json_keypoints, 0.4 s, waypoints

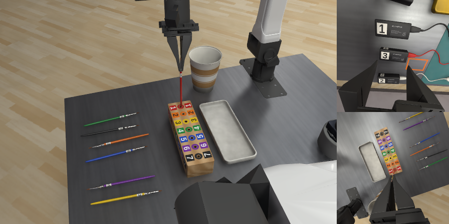R 345 -182 967, 4 33 -94, 99 -15 -1, 4. L 395 296 918, 4 2 -100, 4 100 2, 75. Camera 479 364 1360, -13 -71 -69, -98 21 -2
{"right": {"points": [340.3, -222.4, 1079.7, 333.1, -180.6, 966.8, 356.5, -184.3, 966.5]}, "left": {"points": [390.2, 294.0, 1037.6, 396.5, 343.7, 918.7, 393.0, 248.8, 916.8]}}

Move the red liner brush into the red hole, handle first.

{"right": {"points": [340.7, -222.5, 1069.7, 335.4, -181.0, 956.8, 355.1, -184.1, 956.5]}}
